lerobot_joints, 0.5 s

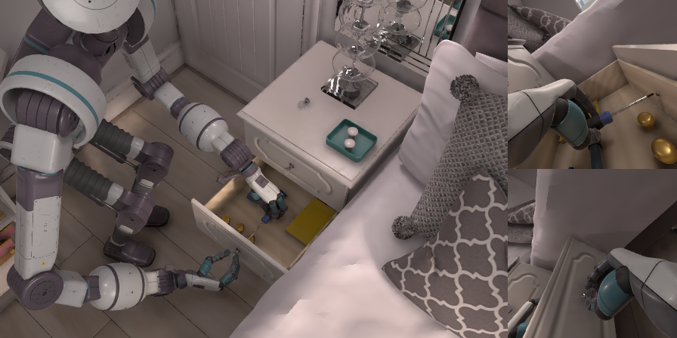R joints 27 41 -50 83 51 38 82, 494 -172 359, 47 88 0, 85 -45 -25, 15, tips 20 37 151, 35 70 154, 12 74 155. L joints 29 18 -29 104 1 -37 13, 592 28 381, 23 -10 -97, -88 40 -25, 25, tips 22 -33 153, 33 -77 154, 9 -80 154. Torso joints 270. Base. Camera 793 -895 2018, -15 55 -82, 97 23 -3
{"right_j1.pos": 26.9, "right_j2.pos": 40.7, "right_j3.pos": -49.8, "right_j4.pos": 82.5, "right_j5.pos": 50.8, "right_j6.pos": 37.9, "right_j7.pos": 82.2, "right_grip.pos": 13, "right_thumb_x.pos": 19.7, "right_thumb_y.pos": 36.6, "right_thumb_z.pos": 151.1, "right_index_x.pos": 34.8, "right_index_y.pos": 69.7, "right_index_z.pos": 153.7, "right_middle_x.pos": 12.4, "right_middle_y.pos": 74.2, "right_middle_z.pos": 154.7, "left_j1.pos": 28.7, "left_j2.pos": 17.7, "left_j3.pos": -29.2, "left_j4.pos": 104.0, "left_j5.pos": 1.2, "left_j6.pos": -37.2, "left_j7.pos": 12.5, "left_grip.pos": 21, "left_thumb_x.pos": 21.6, "left_thumb_y.pos": -33.4, "left_thumb_z.pos": 153.0, "left_index_x.pos": 32.9, "left_index_y.pos": -77.4, "left_index_z.pos": 154.3, "left_middle_x.pos": 9.0, "left_middle_y.pos": -79.7, "left_middle_z.pos": 153.9, "t1.pos": 269.6, "forward.pos": 0.0, "left.pos": 0.0, "turn_left.pos": 0.0}

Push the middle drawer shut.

{"right_j1.pos": 26.8, "right_j2.pos": 40.9, "right_j3.pos": -49.7, "right_j4.pos": 83.2, "right_j5.pos": 51.2, "right_j6.pos": 37.4, "right_j7.pos": 82.0, "right_grip.pos": 0, "right_thumb_x.pos": 32.0, "right_thumb_y.pos": 67.2, "right_thumb_z.pos": 140.7, "right_index_x.pos": 30.1, "right_index_y.pos": 50.6, "right_index_z.pos": 146.6, "right_middle_x.pos": 7.4, "right_middle_y.pos": 52.4, "right_middle_z.pos": 145.1, "left_j1.pos": 27.6, "left_j2.pos": 16.4, "left_j3.pos": -28.4, "left_j4.pos": 117.1, "left_j5.pos": -5.1, "left_j6.pos": -50.6, "left_j7.pos": 11.1, "left_grip.pos": 8, "left_thumb_x.pos": 26.1, "left_thumb_y.pos": -71.5, "left_thumb_z.pos": 138.0, "left_index_x.pos": 30.7, "left_index_y.pos": -60.4, "left_index_z.pos": 148.2, "left_middle_x.pos": 7.9, "left_middle_y.pos": -62.2, "left_middle_z.pos": 146.3, "t1.pos": 269.7, "forward.pos": 0.1, "left.pos": 0.1, "turn_left.pos": 0.0}
